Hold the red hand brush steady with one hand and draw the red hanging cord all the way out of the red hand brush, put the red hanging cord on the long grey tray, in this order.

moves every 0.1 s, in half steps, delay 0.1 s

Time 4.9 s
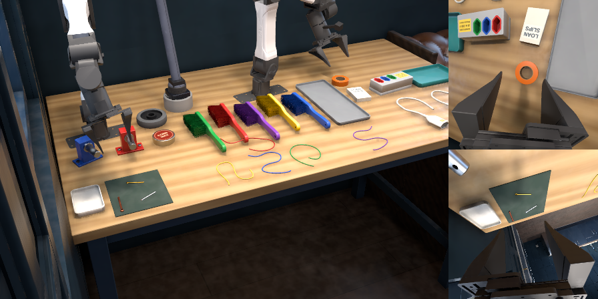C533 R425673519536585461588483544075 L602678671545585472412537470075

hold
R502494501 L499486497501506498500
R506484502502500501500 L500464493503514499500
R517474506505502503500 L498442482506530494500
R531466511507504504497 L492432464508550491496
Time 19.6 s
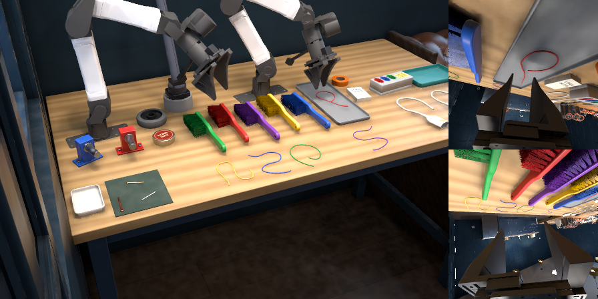C533 R493667584568565467543501590075 L580687638535582455578500562046

L488412504478474476516
L483420501471470471500
L486434500470472473507
L488456497477478480500
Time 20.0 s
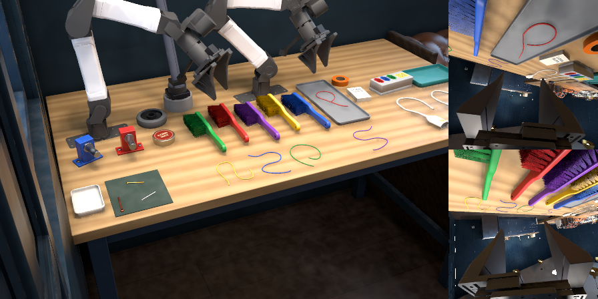C533 R493667584568565467543501590075 L578671639556568452566497575075

L489480495485486490500
hold
hold
hold
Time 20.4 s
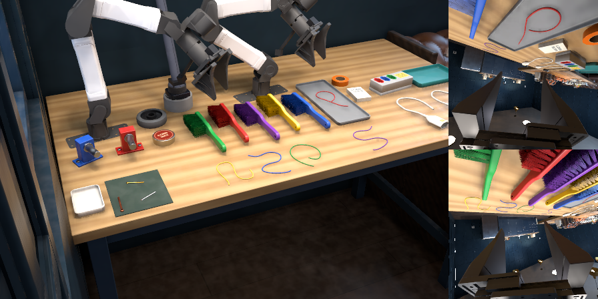C533 R493667584568565467543501590075 L577666639565560453560498580075

L497502498
hold
L497504498496500502500
hold
hold
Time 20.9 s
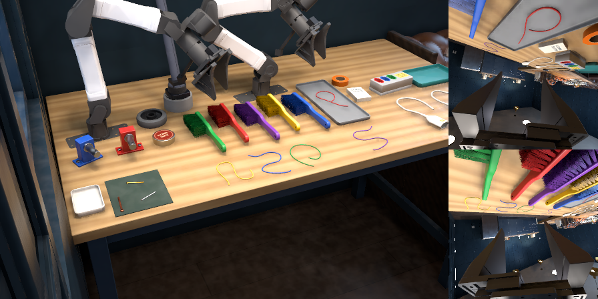C533 R493667584568565467543501590075 L577666639565559453560499580075

hold
hold
hold
hold
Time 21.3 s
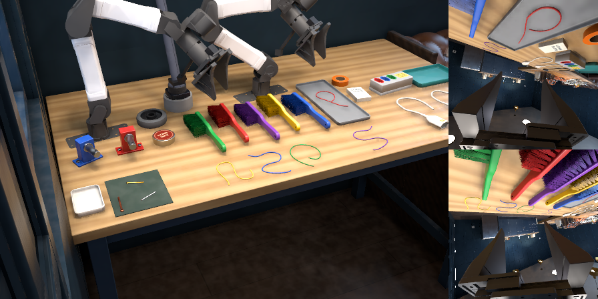C533 R493667584568565467543501590075 L577666639565559452560499580075

hold
hold
hold
hold
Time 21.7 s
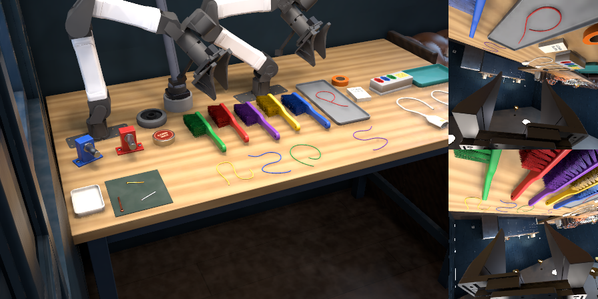C533 R493667584568565467543501590075 L577666639565559452560499580075

done
